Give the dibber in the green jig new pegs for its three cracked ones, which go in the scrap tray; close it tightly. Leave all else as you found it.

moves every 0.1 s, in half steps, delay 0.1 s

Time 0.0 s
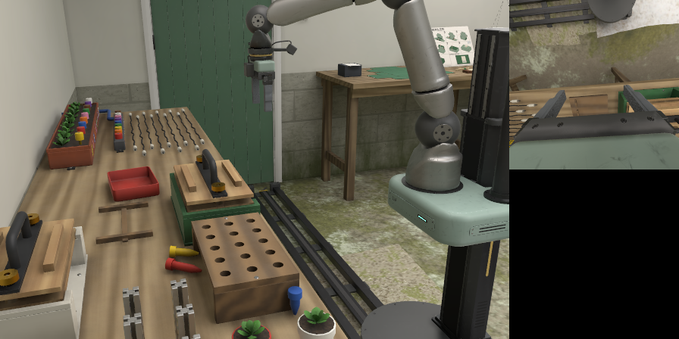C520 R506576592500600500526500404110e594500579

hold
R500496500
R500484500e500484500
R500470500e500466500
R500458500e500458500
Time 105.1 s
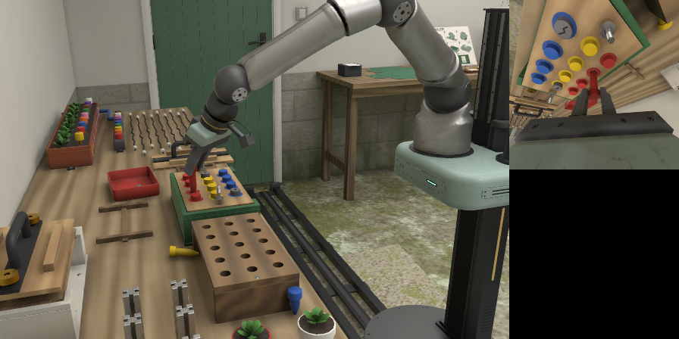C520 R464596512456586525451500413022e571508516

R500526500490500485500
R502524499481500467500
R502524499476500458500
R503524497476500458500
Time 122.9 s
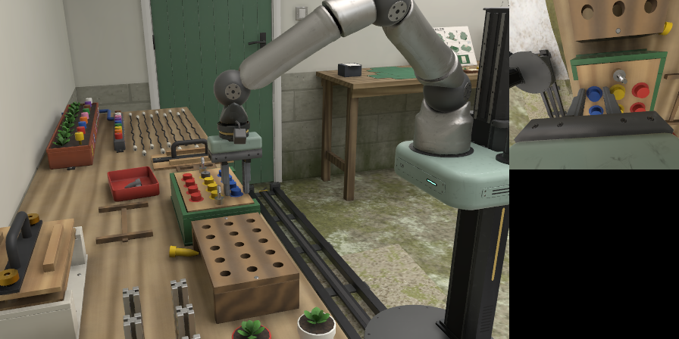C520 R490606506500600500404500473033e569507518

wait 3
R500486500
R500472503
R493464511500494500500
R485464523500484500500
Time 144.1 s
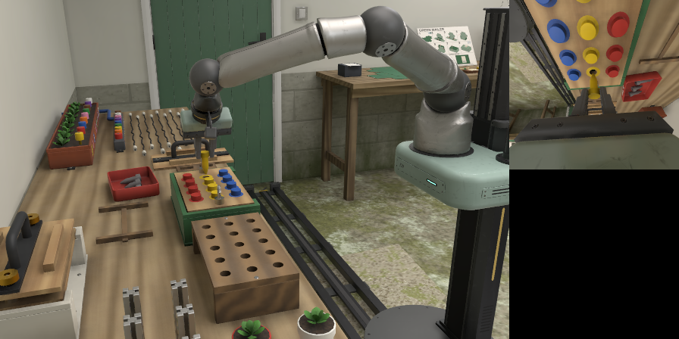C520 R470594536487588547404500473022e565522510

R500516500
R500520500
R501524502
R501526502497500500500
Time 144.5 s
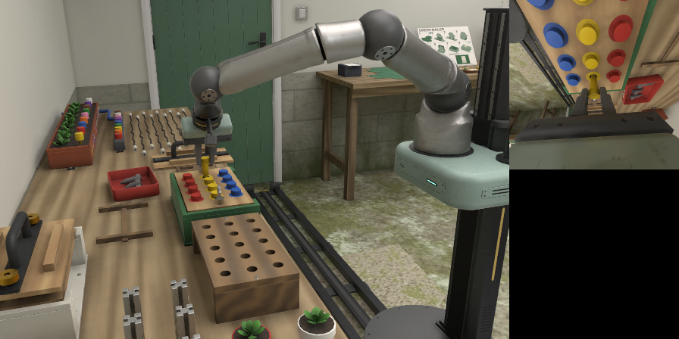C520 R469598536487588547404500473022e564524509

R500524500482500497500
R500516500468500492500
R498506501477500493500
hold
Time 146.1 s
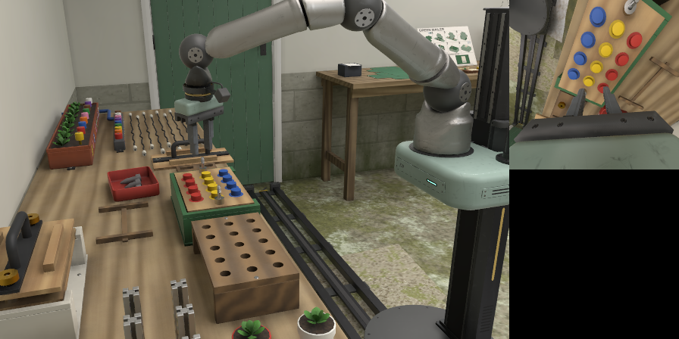C520 R468588530499600504441502419034e556509534

R498496491494486499500
hold
hold
hold
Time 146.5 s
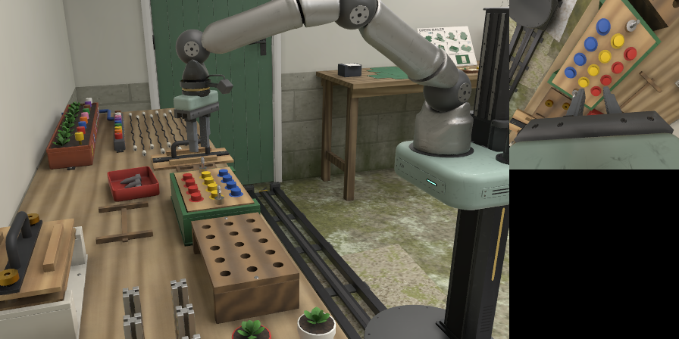C520 R468587529500600500449500414034e556509535

hold
R500500500
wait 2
R497504518
R492508540
R487514573
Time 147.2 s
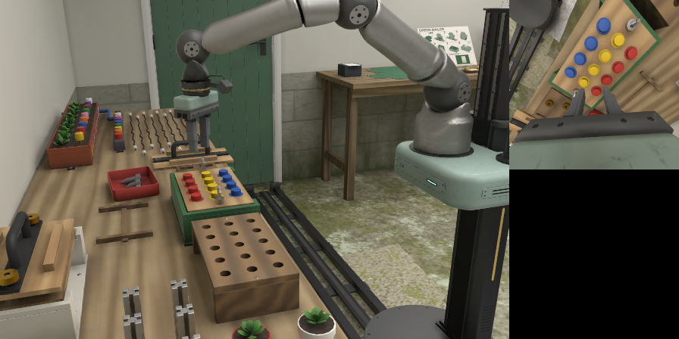C520 R467587532500600500449500414034e555509537

R481522598499496498500
R477528617499480498500e469516551
R476534623500464500500
R478534621501450502500
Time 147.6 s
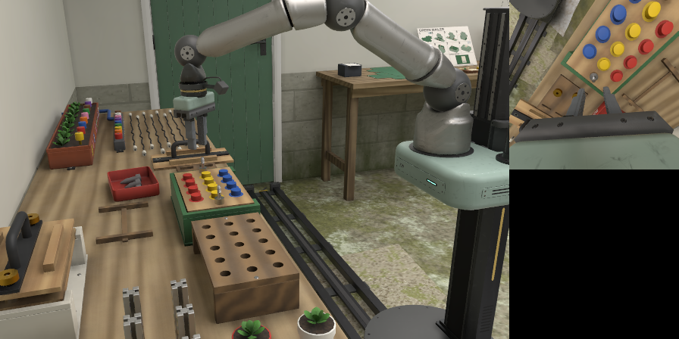C520 R463593554500600500458500409034e549512548

R476534623500442500500
R477538624500440500500
R476538623500442500500
R478538621501448502500
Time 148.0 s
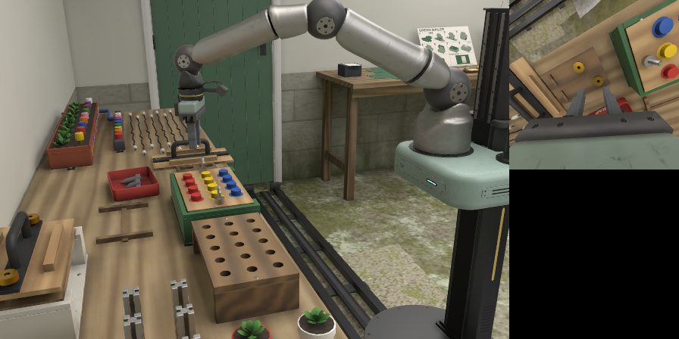C520 R458601582501600500500500400034e542519565

R476540620501456502500
R478538616500474500500
R481534606
R485526579
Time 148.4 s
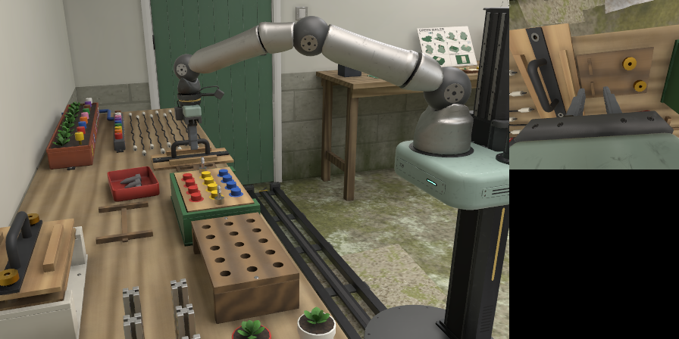C520 R453608605500600500526500404034e537530579

R491516549
R495508522
hold
hold
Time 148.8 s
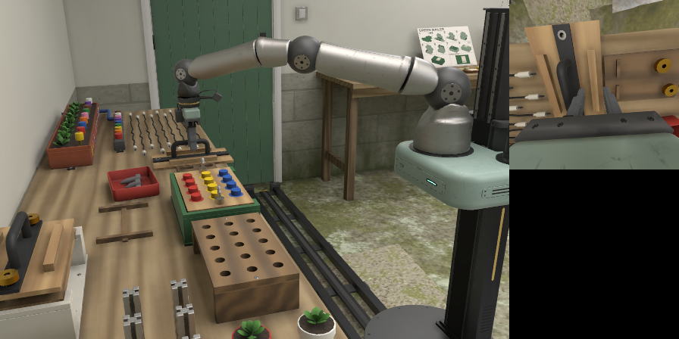C520 R451612617500600500527500404034e535541588

hold
hold
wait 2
R500516500
R502534499
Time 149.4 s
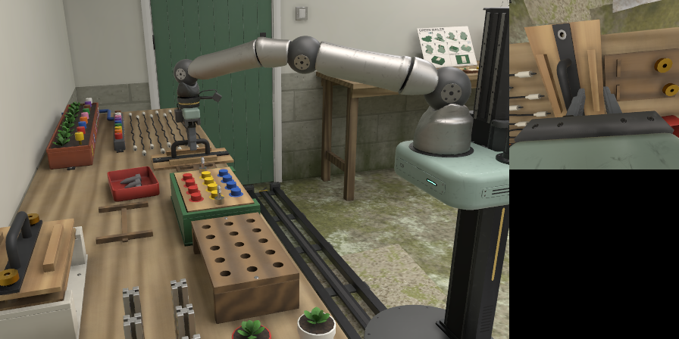C520 R451614617500600500526500404034e535541588

R502542499
R499536498
R500530500
R500524500
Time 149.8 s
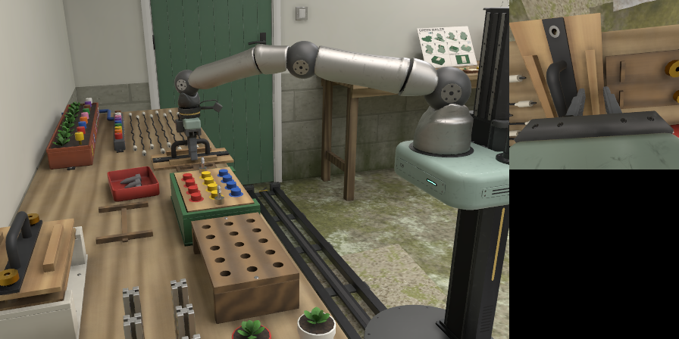C520 R451621617500600500526500404034e535544588

R500514500
R500504500501500502466
hold
R500498500500500500500
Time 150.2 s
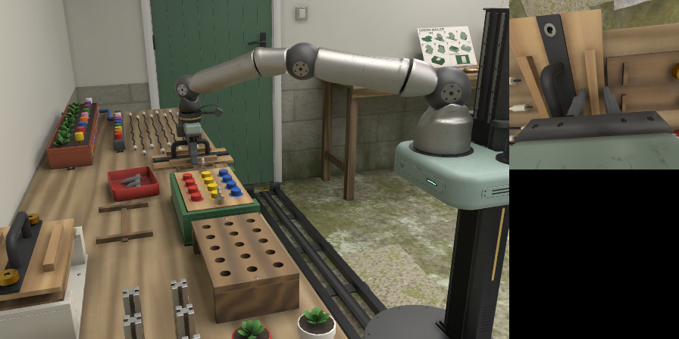C520 R451624617500600501526501404015e534544588

hold
hold
hold
R500488500
R500476500
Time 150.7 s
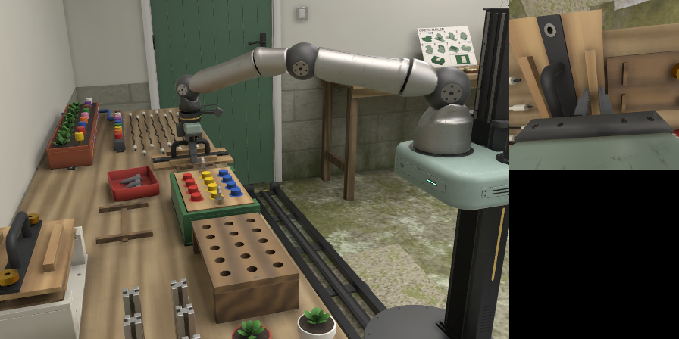C520 R451623617500600500526500404015e534544588

R500466497
R502460493
R508458475
R516458456503498500500e512436454
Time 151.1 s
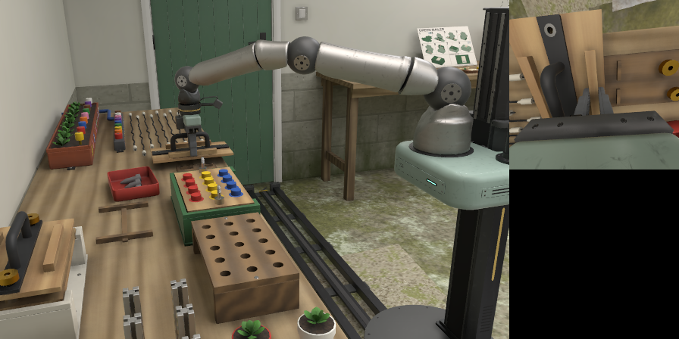C520 R451616616500600500526500404015e535541587

R524452434503486500500e518422439
R531446421500474500500
R535444413500458500500
R534448408502444499500
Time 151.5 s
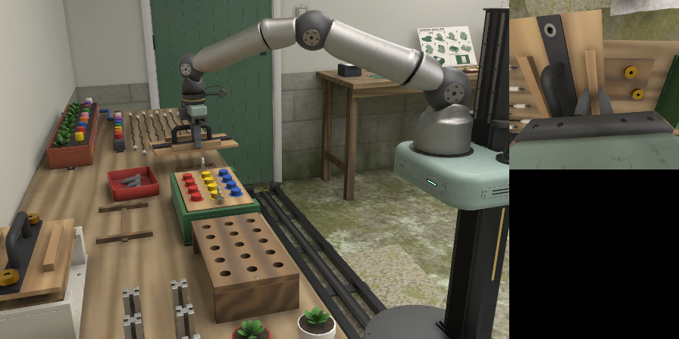C520 R458604598500600500545500411015e542519574

R534452405502438499500
R535454407500438500500
R537456406500440500500
R535460404500442500500
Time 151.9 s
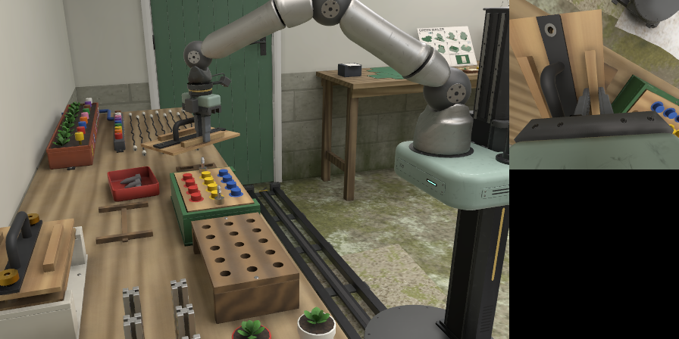C520 R466594577500600500581500442015e551505565

R536464401500440500500
R537468403500440500500
R537472400501438502500
R536478399501438502500
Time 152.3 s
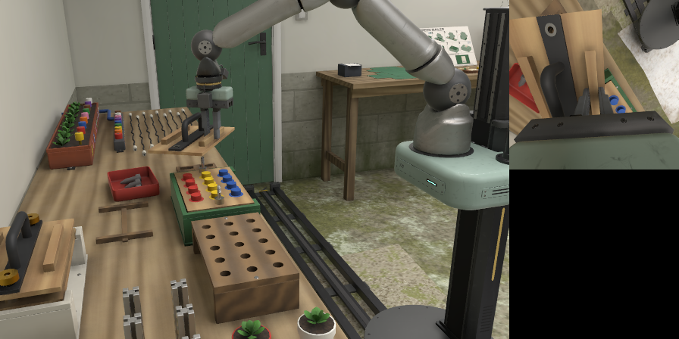C520 R474588555500600500599500486015e559496559

R537484400500442500500e528480467
R539490402500448500500e525484467
R535502407500464500500e519490469
R528510420498482501500
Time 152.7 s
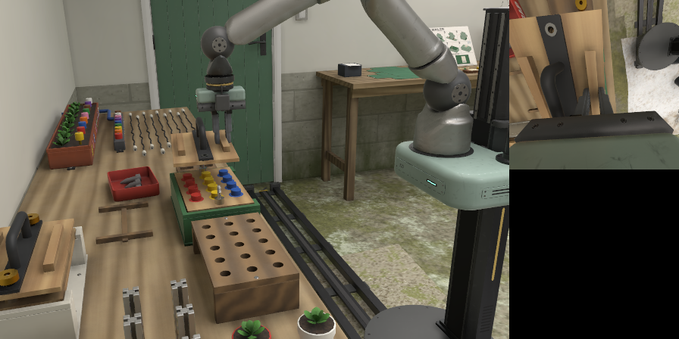C520 R483586533500600501597500524015e564493552

R520518442498494501500
R514520463
R506522482
R502520496
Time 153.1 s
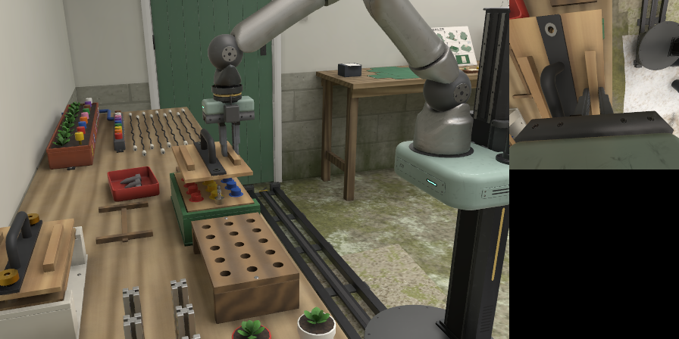C520 R486591524500600501596500527015e564494548

R501510502
R500502500
hold
hold
R498502501
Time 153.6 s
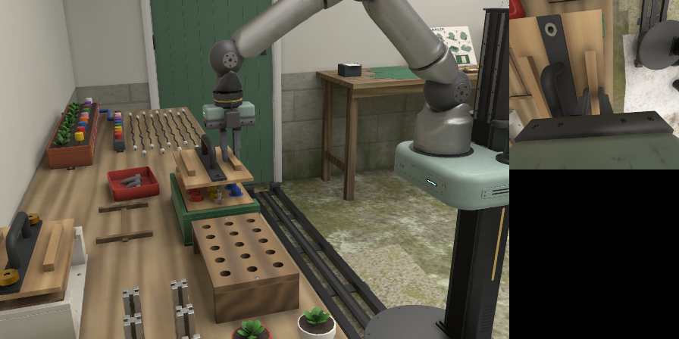C520 R486593524500600500596500527015e564494548

R498508501
R498510501
R500506500
R500506500
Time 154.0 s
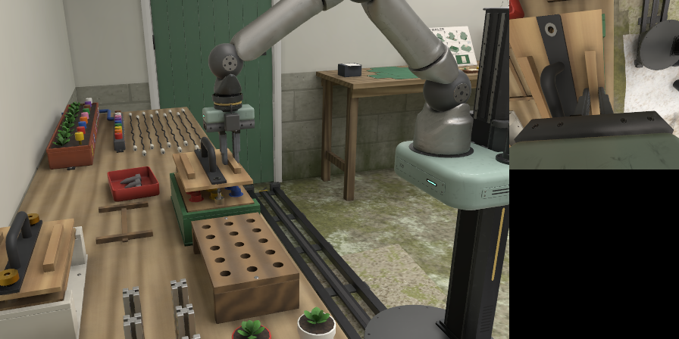C520 R486595524500600500596500526015e563495548

R500506500
R500504500501500502500
hold
hold
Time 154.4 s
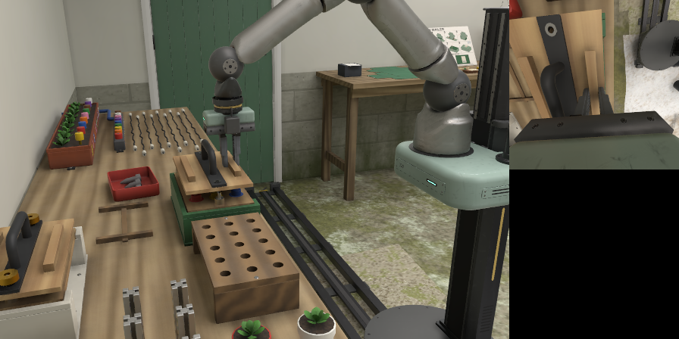C520 R486596524500600501596500527015e563496547

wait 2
R500498500498500501500
R501500502
R501504502
R500504500
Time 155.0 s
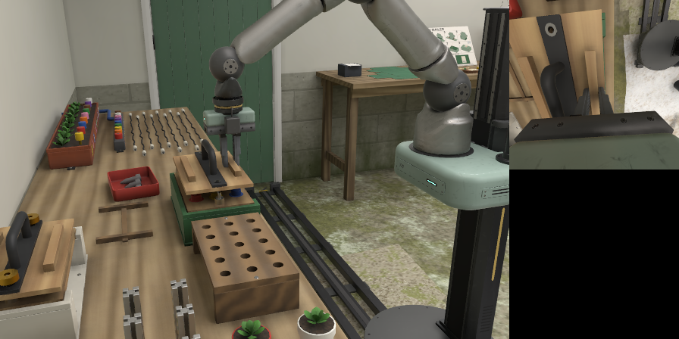C520 R486596524500600500596500527015e563495548

R500504500
R500504500
R500504500
R500504500
